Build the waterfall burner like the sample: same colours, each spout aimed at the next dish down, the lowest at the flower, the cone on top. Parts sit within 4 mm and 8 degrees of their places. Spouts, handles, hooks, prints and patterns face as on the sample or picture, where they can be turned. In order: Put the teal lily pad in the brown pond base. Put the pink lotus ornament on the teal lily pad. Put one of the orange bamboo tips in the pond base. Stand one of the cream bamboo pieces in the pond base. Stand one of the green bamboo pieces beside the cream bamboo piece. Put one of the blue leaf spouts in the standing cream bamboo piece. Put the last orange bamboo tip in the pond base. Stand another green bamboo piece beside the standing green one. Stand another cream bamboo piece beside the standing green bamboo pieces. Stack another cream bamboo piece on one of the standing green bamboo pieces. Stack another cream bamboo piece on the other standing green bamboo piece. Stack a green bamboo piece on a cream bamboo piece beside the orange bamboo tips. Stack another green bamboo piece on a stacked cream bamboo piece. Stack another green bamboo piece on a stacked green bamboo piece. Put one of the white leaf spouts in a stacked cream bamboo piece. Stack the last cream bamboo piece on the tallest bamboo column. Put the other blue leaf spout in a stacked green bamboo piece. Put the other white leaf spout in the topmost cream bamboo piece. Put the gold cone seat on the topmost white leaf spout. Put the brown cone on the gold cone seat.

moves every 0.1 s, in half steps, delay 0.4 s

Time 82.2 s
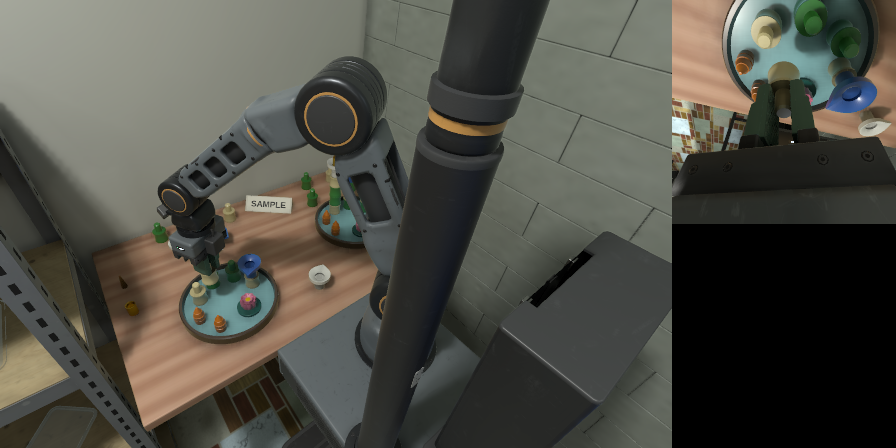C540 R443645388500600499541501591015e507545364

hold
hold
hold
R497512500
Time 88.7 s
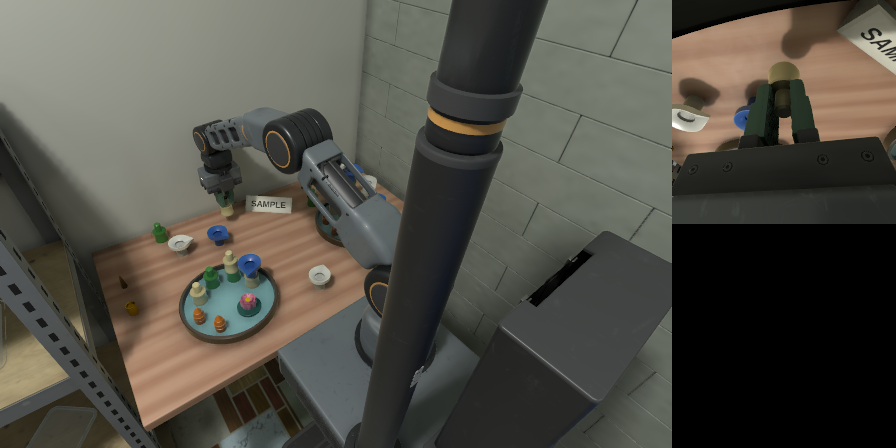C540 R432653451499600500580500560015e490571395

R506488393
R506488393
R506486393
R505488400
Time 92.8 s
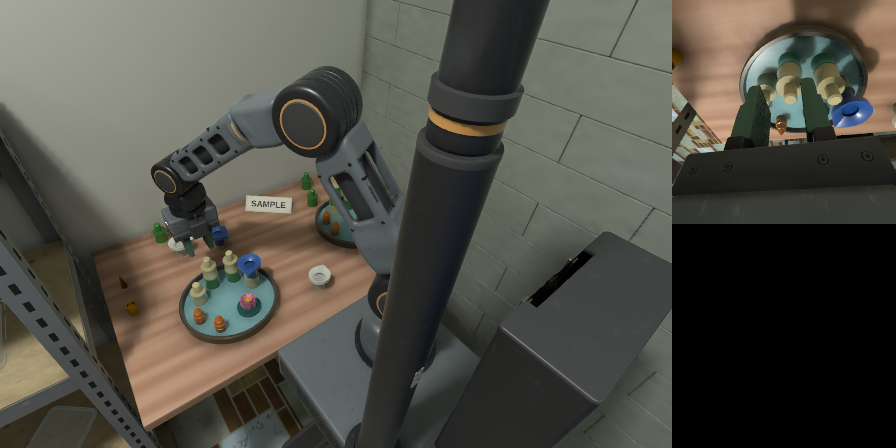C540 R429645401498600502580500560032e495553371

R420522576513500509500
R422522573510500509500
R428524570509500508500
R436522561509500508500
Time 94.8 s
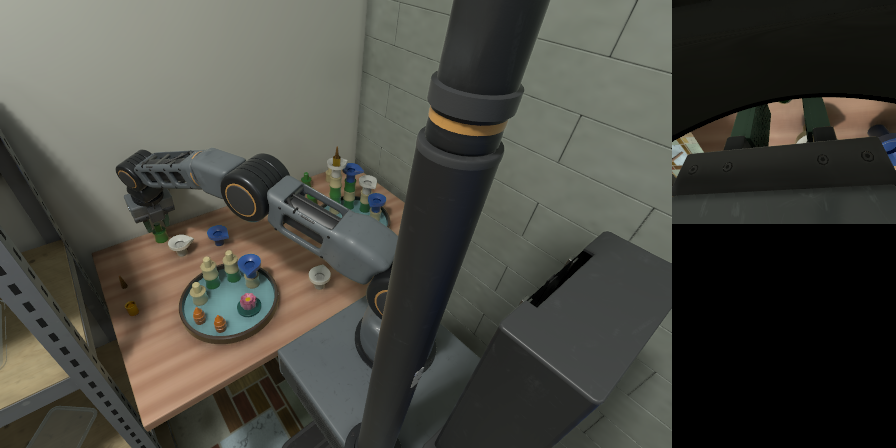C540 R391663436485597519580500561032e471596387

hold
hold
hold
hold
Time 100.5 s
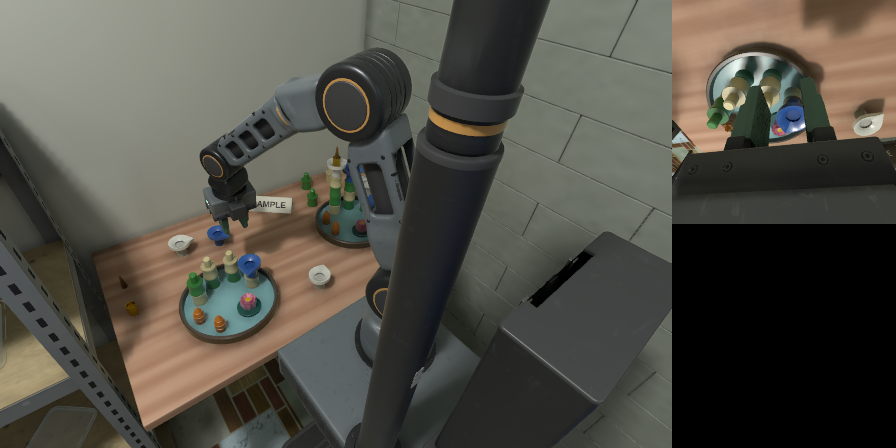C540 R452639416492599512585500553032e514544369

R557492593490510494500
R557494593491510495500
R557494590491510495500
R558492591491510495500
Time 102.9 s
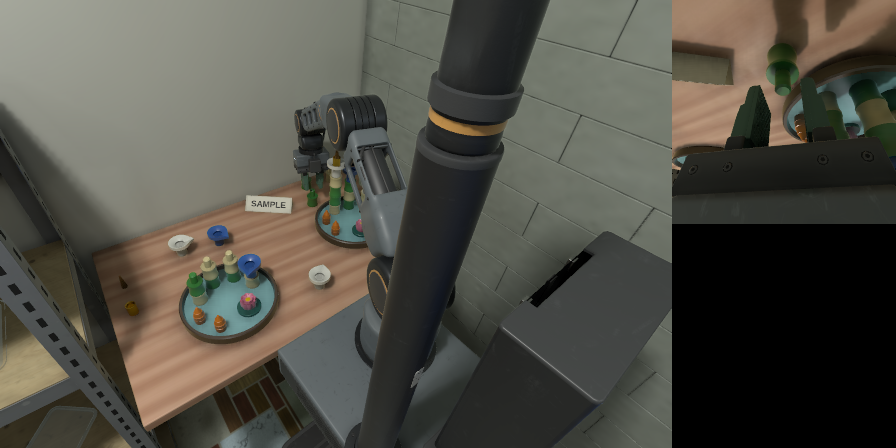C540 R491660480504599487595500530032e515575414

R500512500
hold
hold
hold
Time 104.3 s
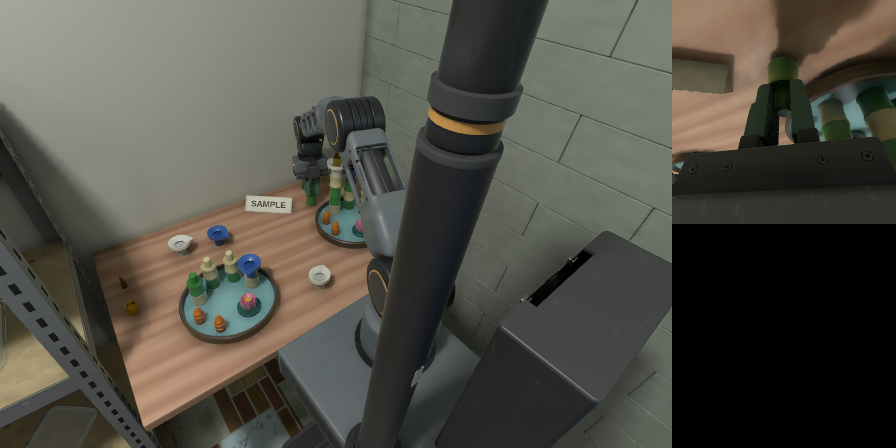C540 R489661477504599487595500530015e514573412

R444470413
R442470412
R441470410
R441468410
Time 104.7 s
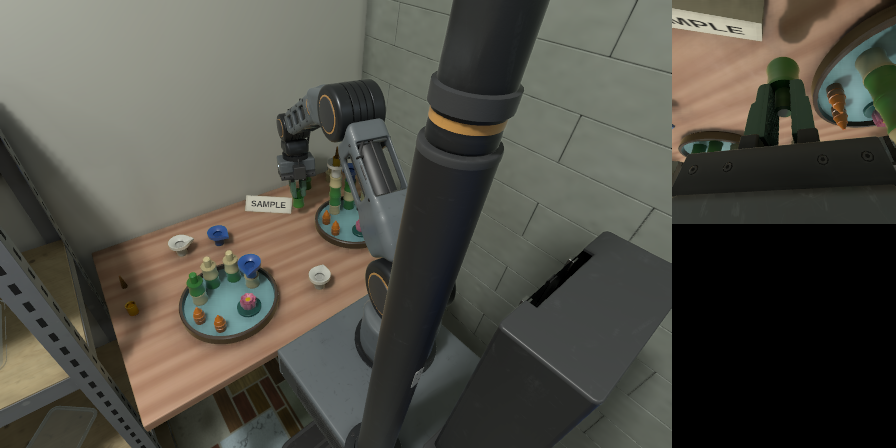C540 R479654460504599487595500530015e511561400

R442468412
R444470413
R441470413
R439468412
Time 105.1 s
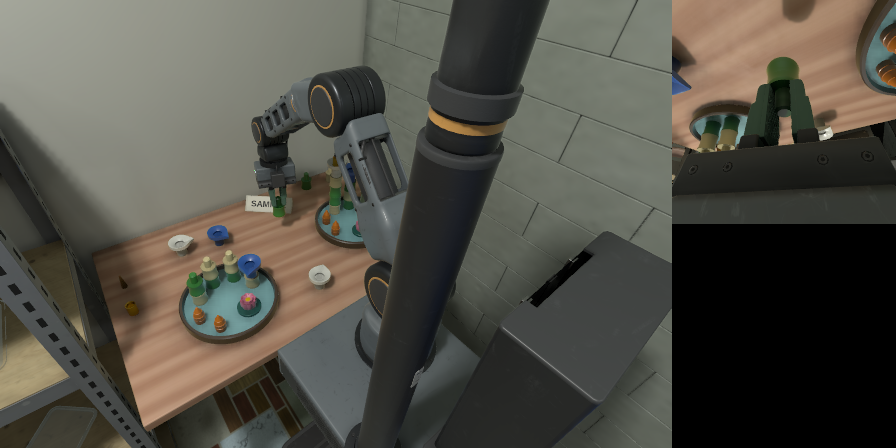C540 R467648442504599487596500530015e508554389

R442468412
R442470412
R442472412
R444478416
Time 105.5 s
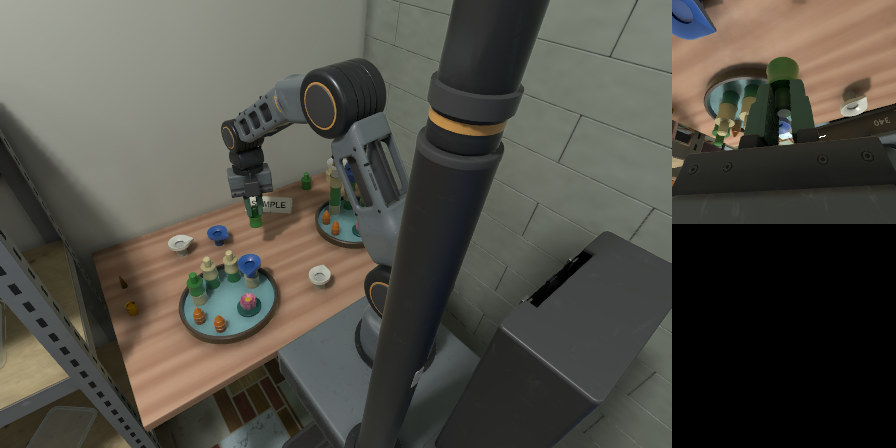C540 R455641423504599487595500530015e507549378

R450488424
R464506447
R478516467
R491514486
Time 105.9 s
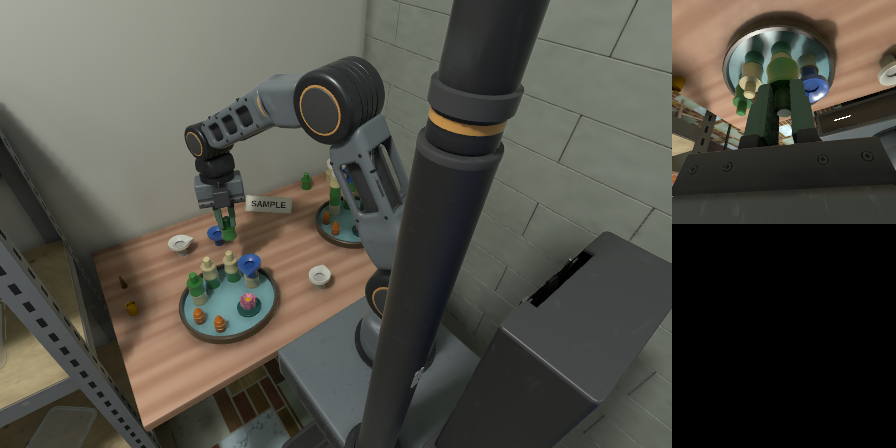C540 R443635405505599487595499530015e505547370

hold
hold
hold
R499512501
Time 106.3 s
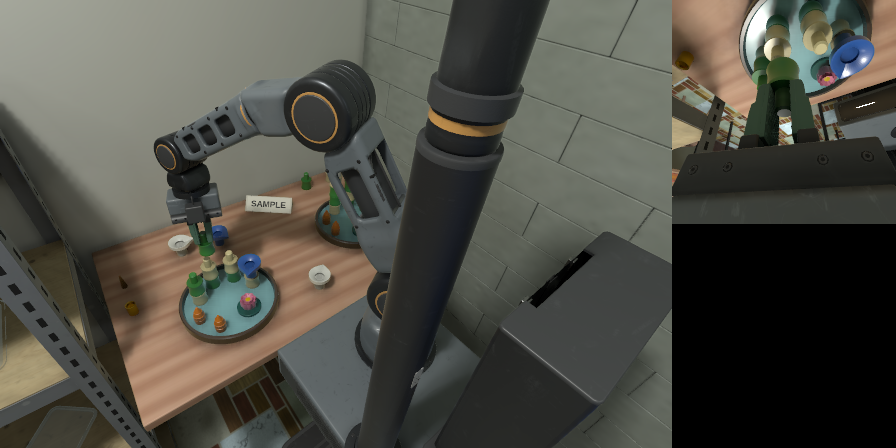C540 R437637394505599487596500530015e502548368

R497522500
R497528500
R500528500
R500528500
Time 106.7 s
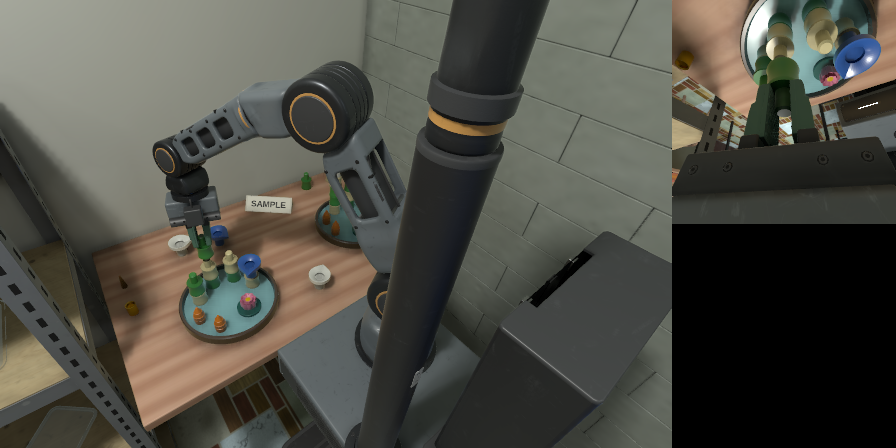C540 R437638394504599487596500530015e502548368

R500526500
R500520500
R500514500
hold
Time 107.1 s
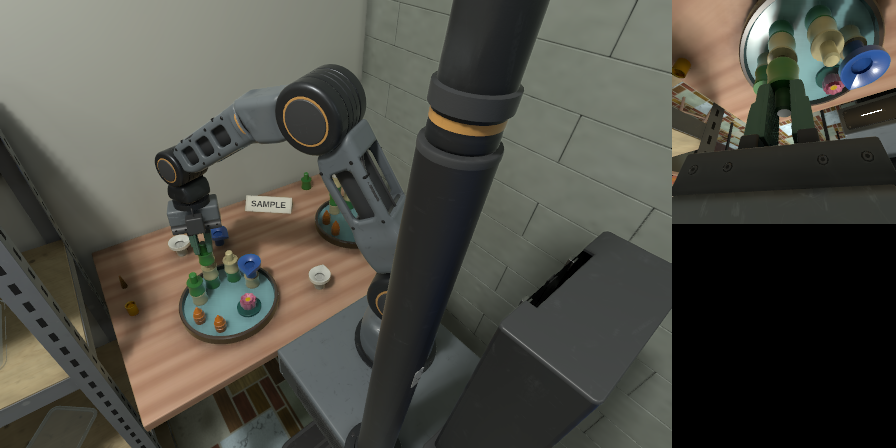C540 R436644394504599487596500530015e499550370

hold
R501502501500500500511
R501500501
hold
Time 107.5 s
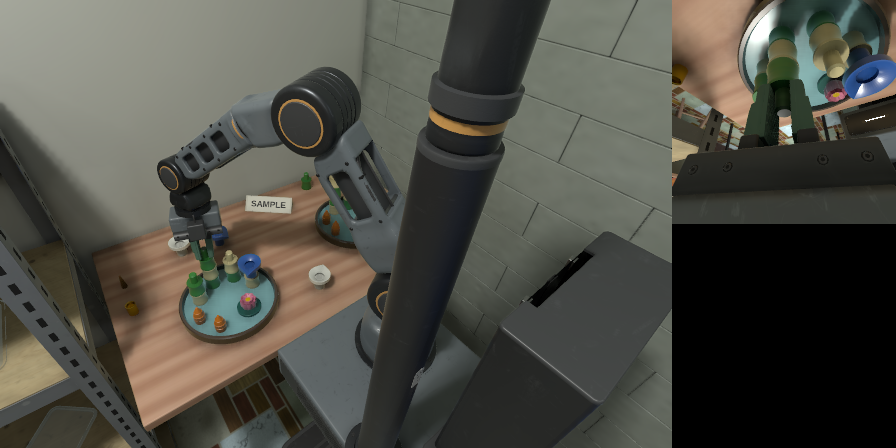C540 R436646394504599487596500530015e498551370

hold
hold
hold
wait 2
R500474500
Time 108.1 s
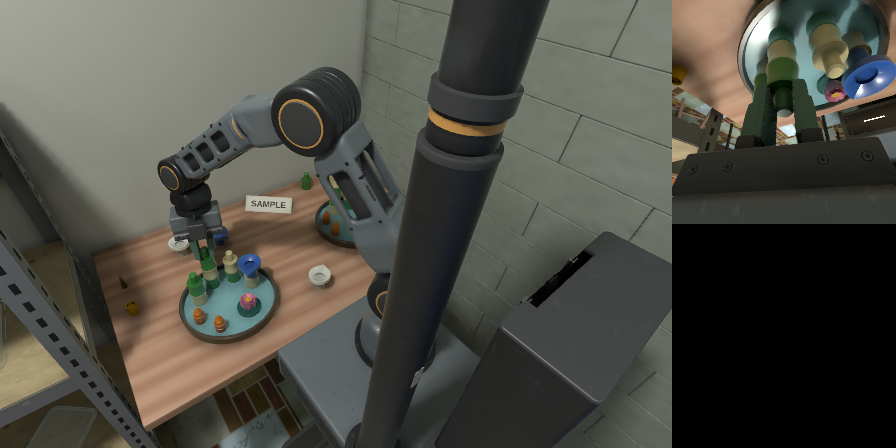C540 R436646395504599487596500530026e498551370

R503452503500500500506
R510446519501500501500
R521460543
R534484573504500501500
R544508592506500502500
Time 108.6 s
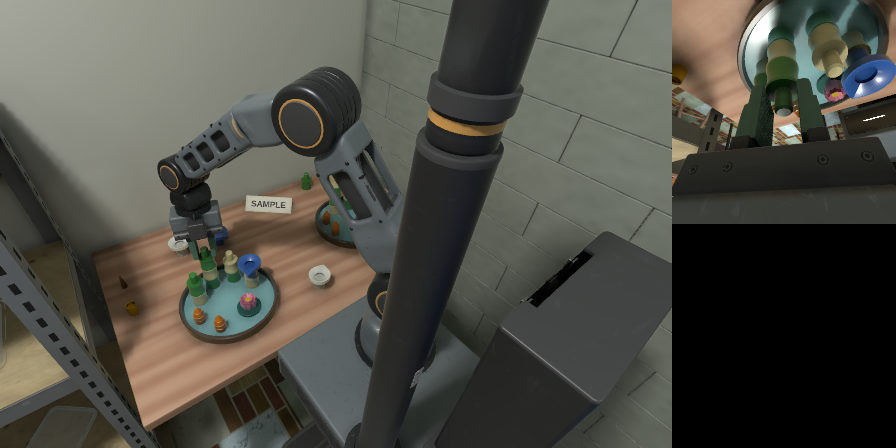C540 R436643395504599487596500530026e500549369

R550520603506500502500
R551522606507500501500
R550522603507500501500
R550522603509500502500
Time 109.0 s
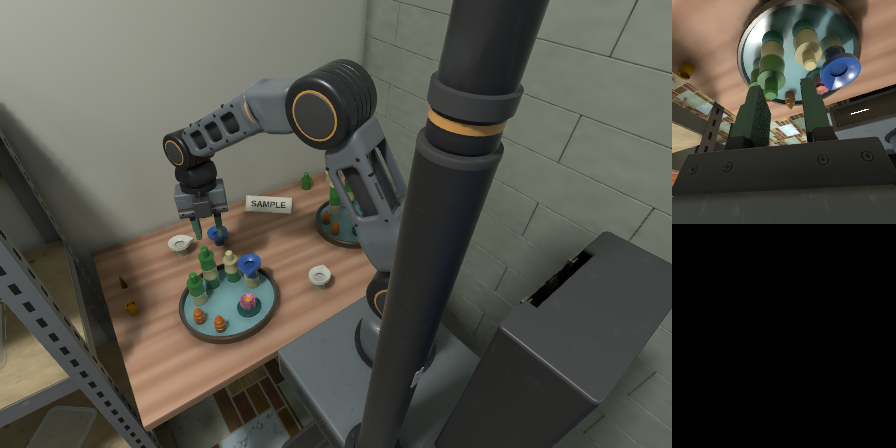C540 R441637405503599489595500530032e504548373

R551522606511500502500
R549522605511500502500
R551522606511500502500
R551522606510500504500
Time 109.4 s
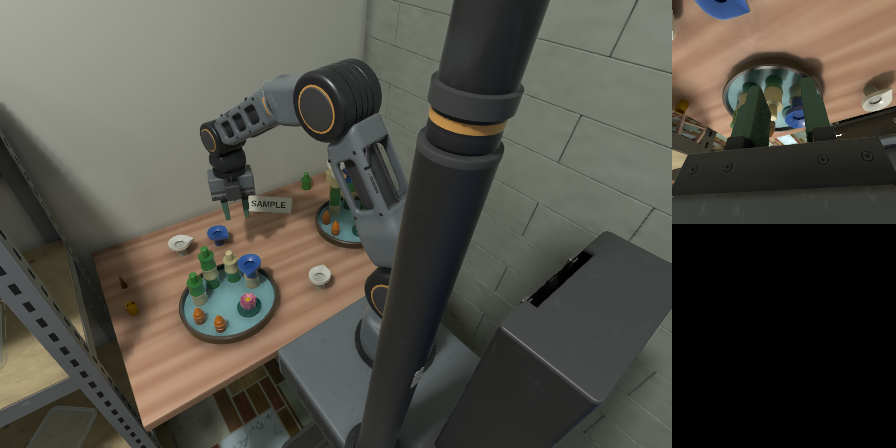C540 R452641427502600493596501530032e506551382

R551522606509500502500
R549522605510500501500
R549522605511500502500
R551522606510500504500
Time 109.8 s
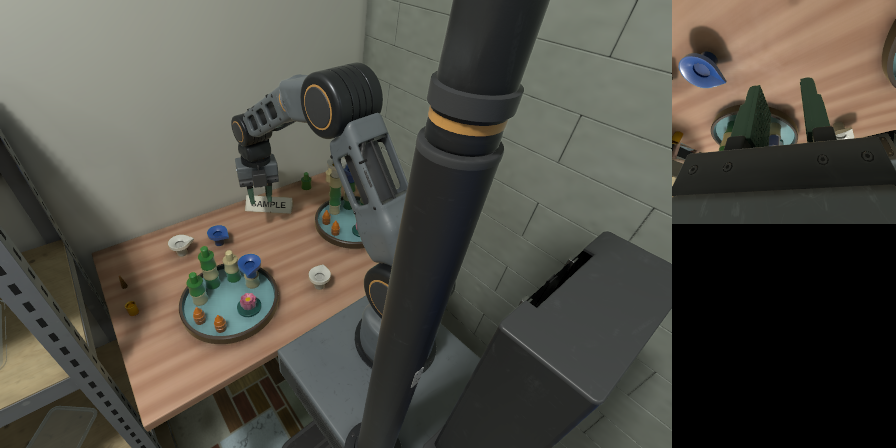C540 R462646449499600500596500530032e508556392

R549522605509500502500
R549522602507500501500
R547522598507500501500
R543520591507500501500
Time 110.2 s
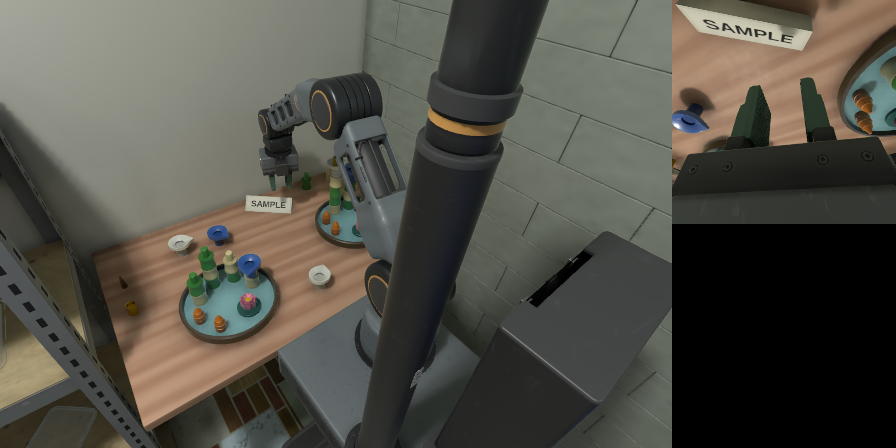C540 R472650471497600507595500530032e510564403

R531520570
R520516547504500501500
R510510522
hold
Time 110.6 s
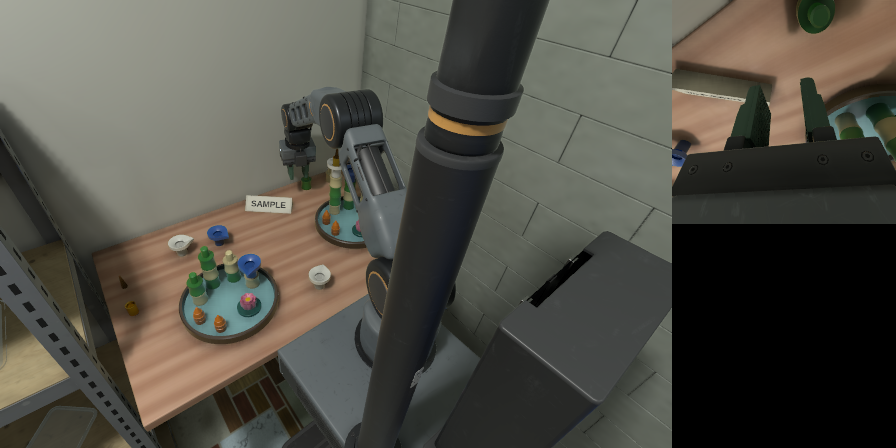C540 R482655492496599511595500530032e513577414

R499500501
hold
hold
R499508499
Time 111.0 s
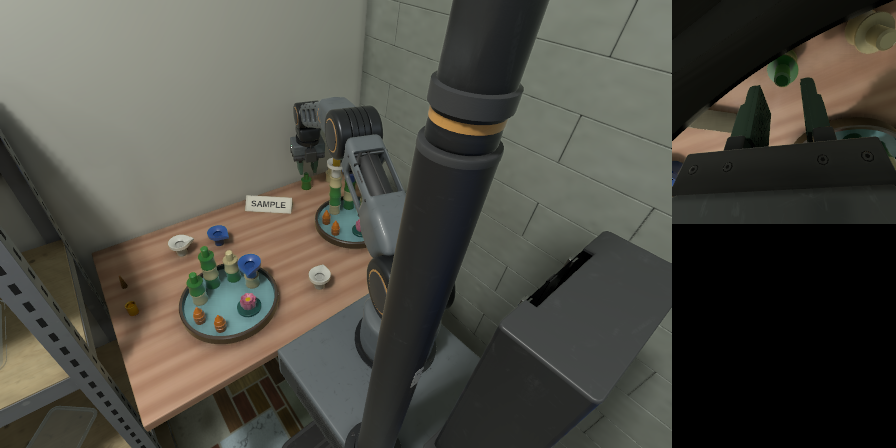C540 R486658501496599513595500530032e514582418

R497516497
R499524499
R500526500
R500528500
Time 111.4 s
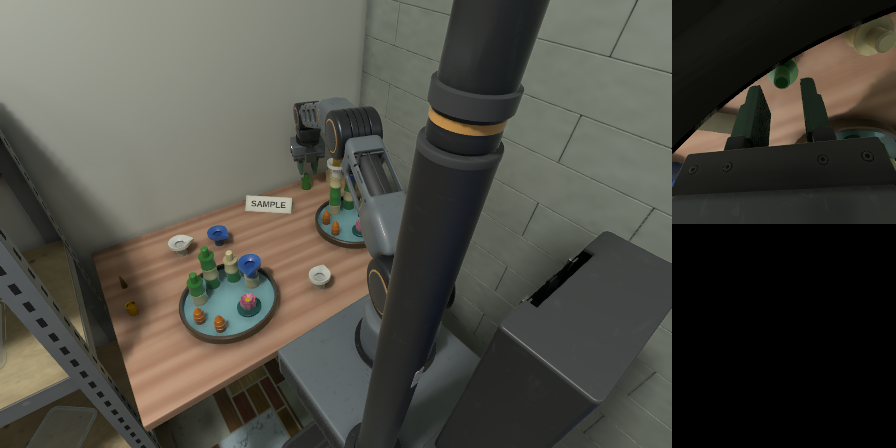C540 R486658501496599514596500530032e514582418

R500526500500500500477
R500518500
R500510500
hold
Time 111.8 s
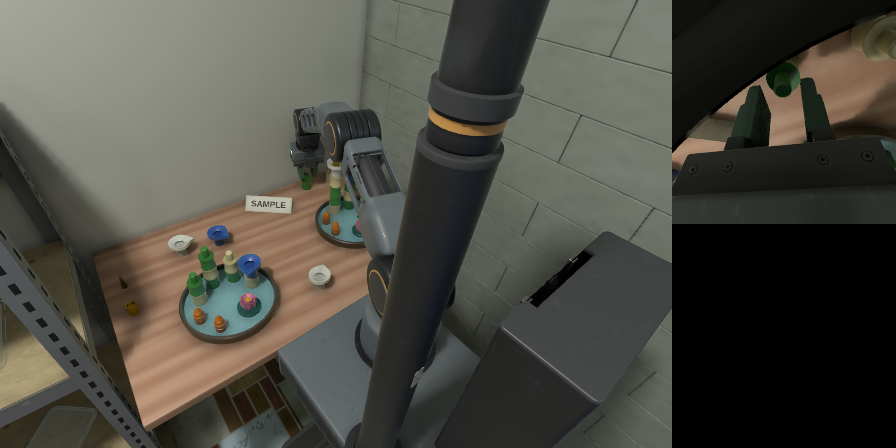C540 R486663501496599514596500530032e514585419

hold
hold
hold
hold
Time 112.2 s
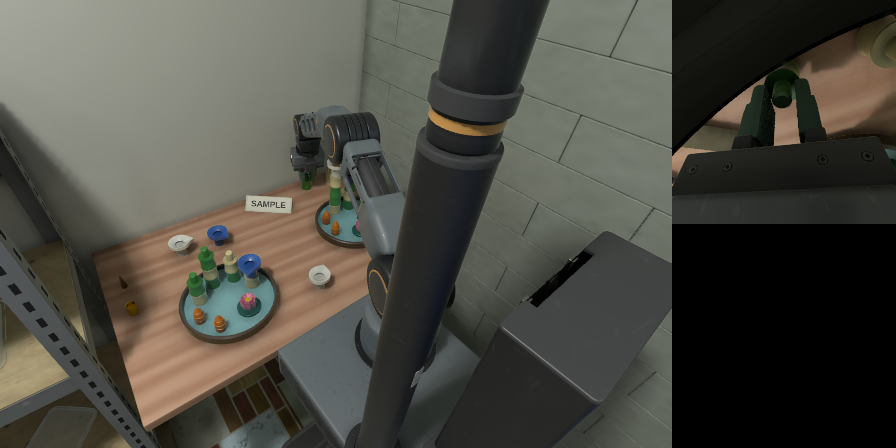C540 R486666501496599513596500530016e514586419

hold
R495482493
R489466479
R477454450
R466454424
R457456406
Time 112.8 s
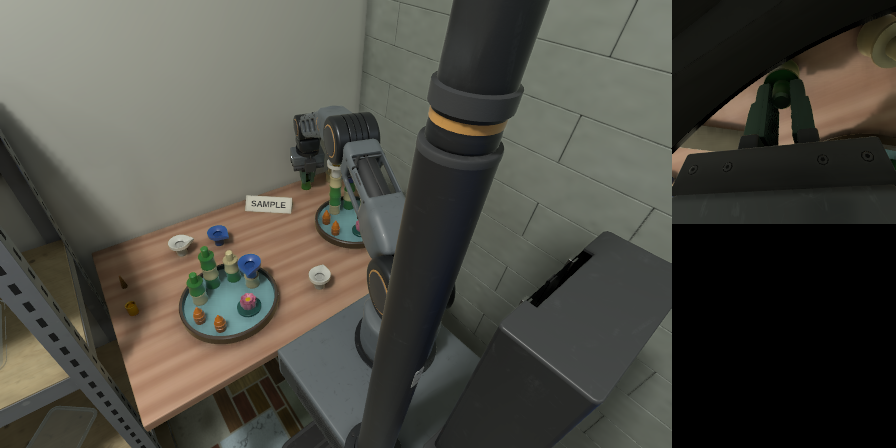C540 R485665500496599513596500530015e514585419

R456462402
R454464401
R454464401
R454464401
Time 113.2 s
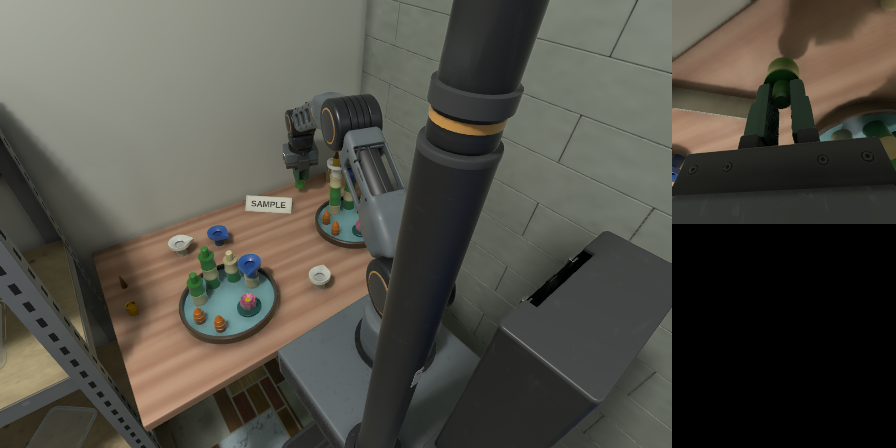C540 R479656486496599514596500530015e512570409

R454466401
R454466401
R453464400
R454464401
